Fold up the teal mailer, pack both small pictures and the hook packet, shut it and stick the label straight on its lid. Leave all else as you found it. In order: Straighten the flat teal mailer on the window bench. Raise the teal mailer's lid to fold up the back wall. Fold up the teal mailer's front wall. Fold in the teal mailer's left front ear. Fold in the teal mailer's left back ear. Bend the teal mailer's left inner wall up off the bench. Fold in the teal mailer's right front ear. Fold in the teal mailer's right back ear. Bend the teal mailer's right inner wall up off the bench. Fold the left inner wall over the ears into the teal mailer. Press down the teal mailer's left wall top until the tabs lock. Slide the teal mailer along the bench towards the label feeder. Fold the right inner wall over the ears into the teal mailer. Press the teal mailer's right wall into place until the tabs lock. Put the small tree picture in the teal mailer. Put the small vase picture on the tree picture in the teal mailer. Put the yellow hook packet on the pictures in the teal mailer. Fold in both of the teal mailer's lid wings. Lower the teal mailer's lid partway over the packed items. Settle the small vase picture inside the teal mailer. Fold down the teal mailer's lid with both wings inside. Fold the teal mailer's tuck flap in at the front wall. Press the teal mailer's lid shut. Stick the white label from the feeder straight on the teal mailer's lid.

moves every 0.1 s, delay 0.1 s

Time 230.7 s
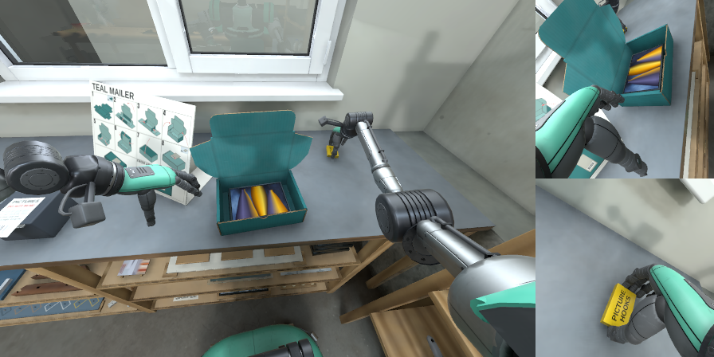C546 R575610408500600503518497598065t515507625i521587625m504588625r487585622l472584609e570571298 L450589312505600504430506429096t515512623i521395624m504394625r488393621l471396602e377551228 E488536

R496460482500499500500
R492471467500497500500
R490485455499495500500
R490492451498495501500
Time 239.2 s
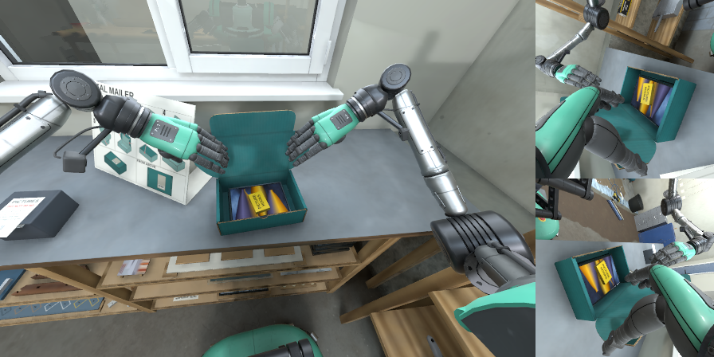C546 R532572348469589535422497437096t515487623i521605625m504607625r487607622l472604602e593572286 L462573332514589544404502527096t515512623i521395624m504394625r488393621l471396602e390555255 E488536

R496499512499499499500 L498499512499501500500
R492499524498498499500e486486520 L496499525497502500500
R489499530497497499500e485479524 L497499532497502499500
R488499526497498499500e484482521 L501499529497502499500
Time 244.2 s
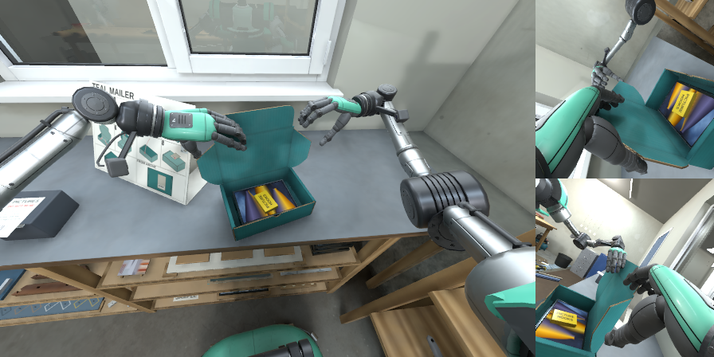C546 R537564362435571473430430485081t515499625i521595625m504594625r487594622l472594607e579561301 L474569338528586543405531498096t515511623i521395624m504394625r488393621l472397603e393561255 E488536

R501505512485507491500t500506501i500496501m500499500 L501505499500497514500t500501500
R499505511485506491500t500502500i500499500 L502505499499497514500
R497505510485506491500t500504500i500497500 L503506499499497513500e504486511
R495506509485506490500t500507500i500495500m500497500 L504505499499498511500l500499500
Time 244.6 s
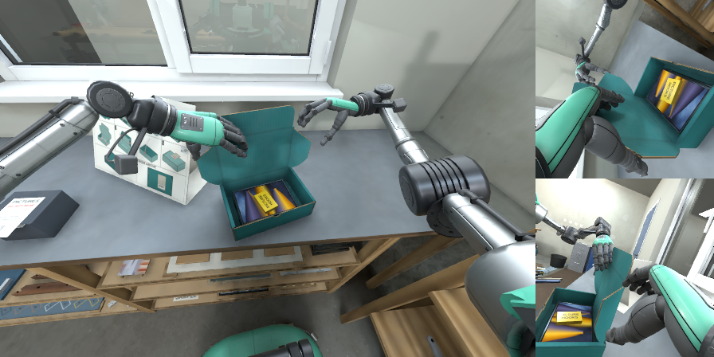C546 R537567366441571463422438507075t515502625i521591626m504592625r487593622l473594608e577556304 L474571338508590543401512494096t515512623i521395624m504394625r488393621l472397603e393557259 E488536

R492506507485505490500t500498500i500501500m500500499 L502502499500499507500
R484507503486505491500t500497499m500501500 Ll500501500
R471509495490504494500t500496499 L500500500l500499499
R466509489494502496500 Ll500499500
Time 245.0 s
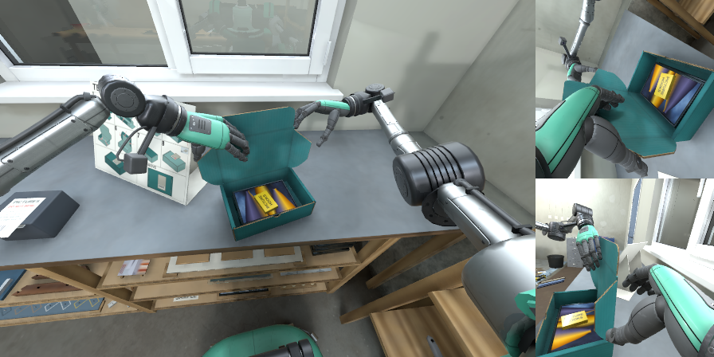C546 R532570368447570452416452525075t515502625i521592626m504592625r487593622l473594608e573551306 L474573338500590543400503493096t515513623i521395624m504394625r488393621l472397603e394554261 E488536

R478504490 Ll499497499
R492500496 Ll499499500
Ll499500500
hold
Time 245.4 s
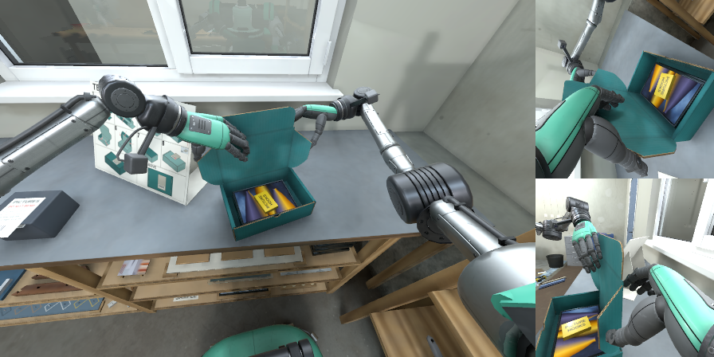C546 R525571365448569450415455527076t515501624i521592626m504593625r487593622l473594608e573560303 L475573338500590543400504493096t515513623i521395624m504394625r488393621l472395602e394554262 E488536

Lt500499500l500501500
hold
R499500497e506503497 L503499498501497497500
R498500494500501500500 L507497496502494492500
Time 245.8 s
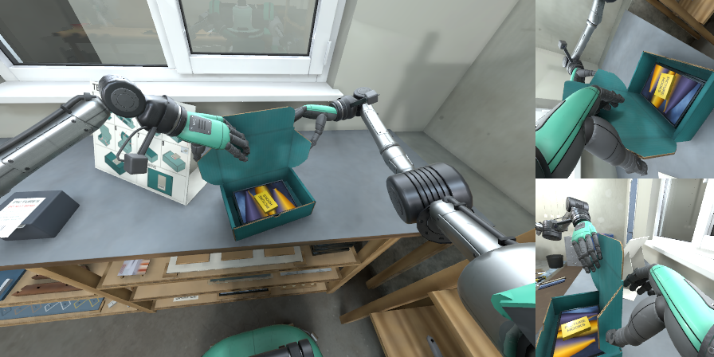C546 R525571365448569450415455527076t515501624i521592626m504593625r487593622l473594608e573560303 L475573338501590543400504493096t515512623i521395624m504394625r488393621l473398604e394554261 E488536

R498500491500502500500 L509495495503492489500
R497499491501502501500 L509494495503493488500
R497500490 L508494497503494487500
R497500491501501501500 L507494499503495486500l498497498
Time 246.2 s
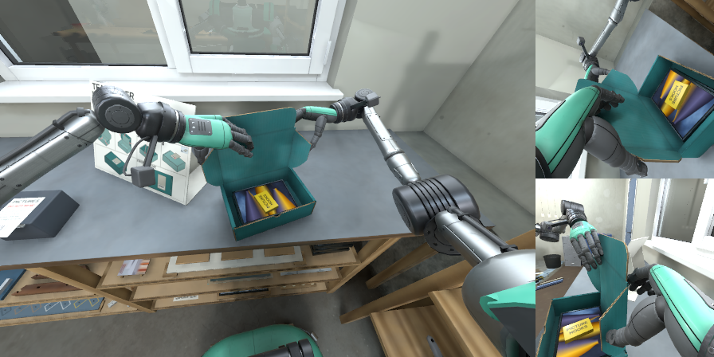C546 R523571362446570452416454528077t515501624i521592626m504593625r487593622l473594608e577565300 L479571336510588547403519484096t515513622i521395624m504394625r488393621l474399604e392556258 E488536

R496500491500502500500 L506494500503496486500
R494500492500502500500 L506494500503497486500l497496498
R493500493500502500500 L505494501503499486500l496496498
R492499494500503501500 L506494501504500486500l496495497
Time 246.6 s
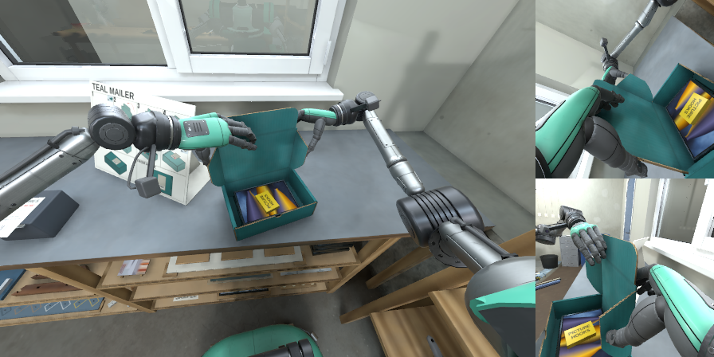C546 R521571358445570454416454530077t514501624i520593625m504593625r487593622l473594608e580569296 L482568336524583551410538480096t514514622i521395624m504394625r488393621l474398603e391561253 E488536

R494500494500503501500t501501501 L507494503504502486500t501497501l496496497
R496500495500503500500 L509495504503503486500t502496501
R498500497t502502501i501499500 L507497504502503490500t502494501
Rt502501501i501500500 L504498502t502493501
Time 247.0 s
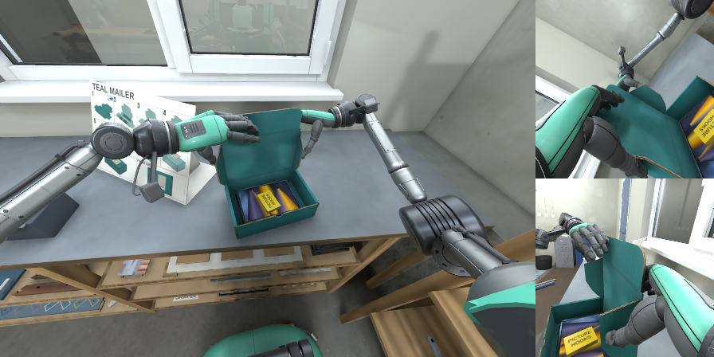C546 R519571357444570456418454533079t514499624i521593625m504593625r487593622l473594608e582572294 L485566338541574553418556485096t515514622i521395624m504394625r488393621l472396602e392566250 E488536

Rt501506501i500498500m500499500r500495500l500496502
R499500499t500508501i500497501m500498500 L501499500500500499500t501495501
Rt500508500
Rt500506500i500496500 Lt500496501
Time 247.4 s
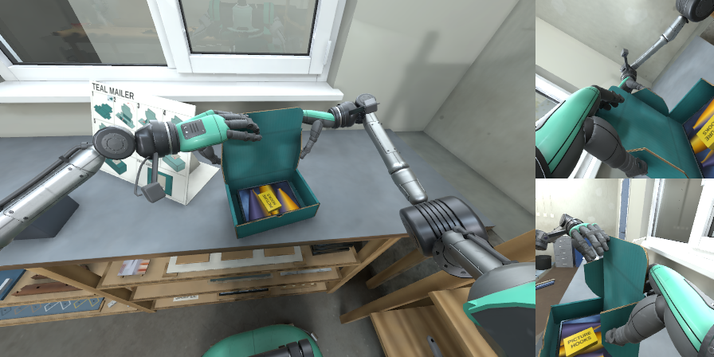C546 R519571356443570456418454534075t515502625i521592626m504591625r487589622l473590609e582572293 L485565338543573553420558486096t516511622i521395624m504394625r488393621l472395602e392567250 E488536

Rt500504500
Rt500504500i501495500m500499500r500499500l500499500
Rt500505500m500498500r500498500l500498500 Lt499495501
Rt500506500
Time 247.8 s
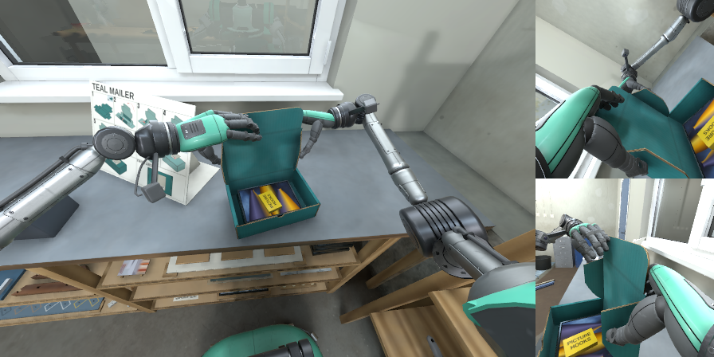C546 R519571356443570456418454534073t515502625i520591625m504591625r487588622l473589609e582572293 L485565338543573553420558486096t516511622i521395624m504394625r488393621l471395602e392567250 E488536

Rt500505500r500498500l500499500
Rt500503500i501497500 Lt499496501
Rt500501500i501498500
Rt500501500m500501500 Lt499496501l499497498
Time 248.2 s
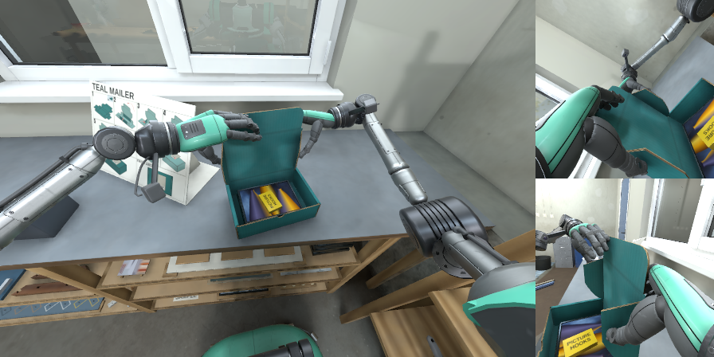C546 R519571356443570456418454534072t515503625i521590625m504589625r488586622l473588609e582572293 L485565338543573553420558486096t516511622i521395624m504394625r488393621l471395602e392567250 E488536

hold
Rt499501500i500499500
Lt499495501l499498498
Rt499501500
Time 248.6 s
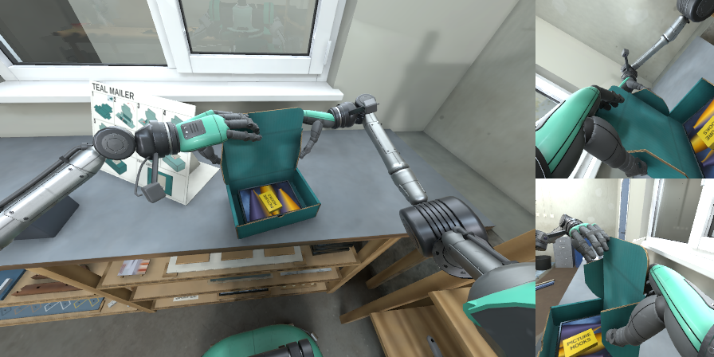C546 R519571356443570456418454534074t515502624i520591625m504590625r488586622l473588609e582572293 L485565338543573553420558486096t515511622i521395624m504394625r488393621l472394601e392567250 E488536

Rt500501500
Ll498498498
Ri501500500
Ll498497498
Ll498497497
